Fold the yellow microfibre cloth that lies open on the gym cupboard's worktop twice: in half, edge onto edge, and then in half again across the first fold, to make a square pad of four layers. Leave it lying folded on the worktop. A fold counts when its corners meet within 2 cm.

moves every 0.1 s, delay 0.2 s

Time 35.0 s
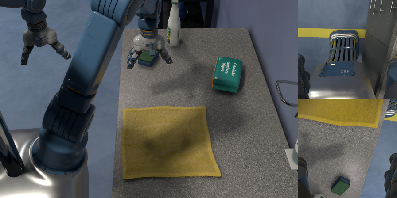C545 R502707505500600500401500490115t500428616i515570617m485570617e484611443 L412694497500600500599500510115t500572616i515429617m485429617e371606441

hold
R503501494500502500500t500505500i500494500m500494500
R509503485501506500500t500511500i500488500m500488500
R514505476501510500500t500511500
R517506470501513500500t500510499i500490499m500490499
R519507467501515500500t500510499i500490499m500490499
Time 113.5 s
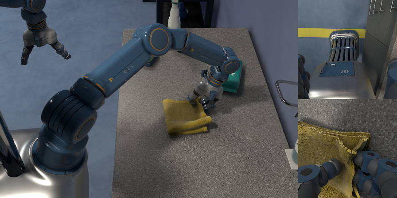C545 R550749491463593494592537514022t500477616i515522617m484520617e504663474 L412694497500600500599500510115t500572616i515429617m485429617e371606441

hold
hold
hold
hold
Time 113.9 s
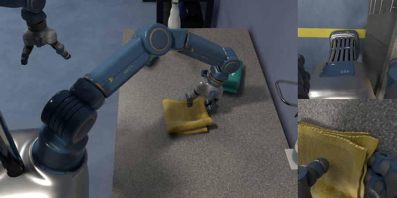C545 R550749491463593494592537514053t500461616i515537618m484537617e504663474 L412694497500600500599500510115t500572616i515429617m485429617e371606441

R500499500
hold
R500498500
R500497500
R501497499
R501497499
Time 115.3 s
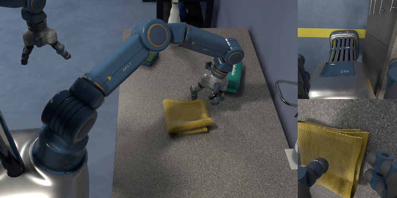C545 R554738493472596496595528515054t500461616i515537618m484538617e501655474 L413694497500600500599500510115t500572616i515429617m485429617e371607441

R499483509501500487500
R498485510501500489500
R498488511501500490500
R498490512501500492500
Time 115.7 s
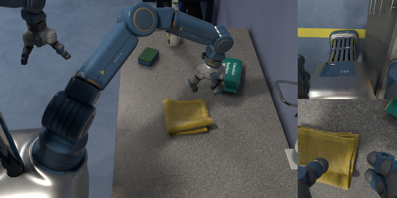C545 R554730497491600499598509515054t500461616i515537618m484538617e491644476 L412694497500600500599500510115t500572616i515429617m485429617e371607441

R498493510501500495500
hold
hold
hold
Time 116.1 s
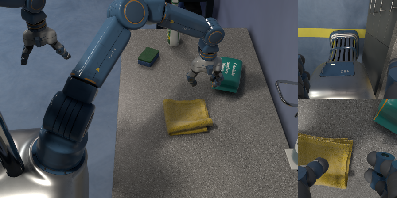C545 R553727501500600500599500515054t500461616i515537618m484538617e487641477 L412694497500600500599500510115t500572616i515429617m485429617e371607441

hold
R499499500
hold
hold
hold
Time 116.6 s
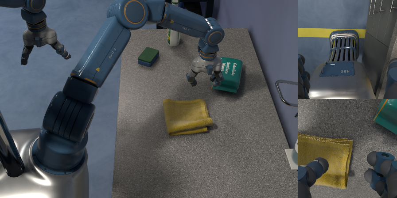C545 R553727501500600500599500515054t500461616i515537618m484538617e487641477 L412694497500600500599500510115t500572616i515429617m485429617e371607441

hold
hold
hold
hold
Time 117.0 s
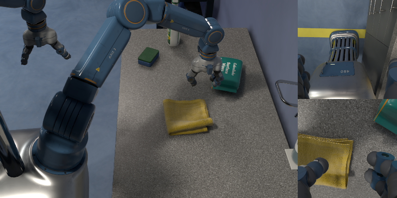C545 R553727501499600500599501515054t500461616i515537618m484538617e487641477 L412694497500600500599500510115t500572616i515429617m485429617e371607441

hold
hold
hold
hold
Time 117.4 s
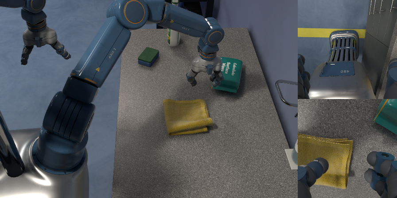C545 R553727501499600500599501515054t500461616i515537618m484538617e487641477 L412694497500600500599500510115t500572616i515429617m485429617e371607441

done
